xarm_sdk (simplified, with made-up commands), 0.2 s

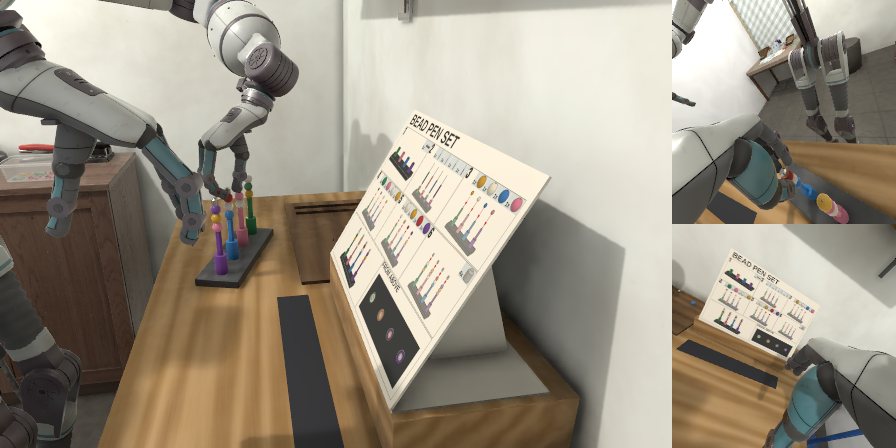R 489 -348 288, 0 0 -100, 100 0 0, 119, tips 21 -14 152, 30 130 154, 6 130 155. L 486 141 176, 0 2 -100, 66 75 1, 22, tips 22 -37 153, 34 -79 154, 9 -79 155. Base. Camera 720 -845 482, -1 93 -37, 100 1 -1
right.set_servo_cartesian([489.0, -348.4, 288.4, -179.9, 0.1, 90.0])
right.set_gripper_position(850)
right.move_thumb(21.3, -13.6, 151.9)
right.move_index(29.9, 129.6, 153.6)
right.move_middle(5.7, 130.3, 154.5)
left.set_servo_cartesian([485.6, 140.9, 175.7, 179.2, -1.1, 138.4])
left.set_gripper_position(154)
left.move_thumb(21.9, -37.0, 153.1)
left.move_index(33.8, -79.0, 154.4)
left.move_middle(9.2, -78.9, 154.6)
base.move(0.0, 0.0, 0.0)

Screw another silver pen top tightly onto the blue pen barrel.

right.set_servo_cartesian([488.7, -348.5, 288.4, -179.8, 0.2, 89.9])
right.move_thumb(21.2, -13.5, 151.9)
right.move_index(30.0, 129.5, 153.6)
left.set_servo_cartesian([484.4, 141.3, 176.6, 179.9, -0.5, 162.9])
left.set_gripper_position(153)
left.move_thumb(21.9, -37.2, 153.1)
left.move_index(33.7, -78.8, 154.1)
left.move_middle(8.7, -79.0, 154.6)
base.move(0.1, 0.0, 0.0)
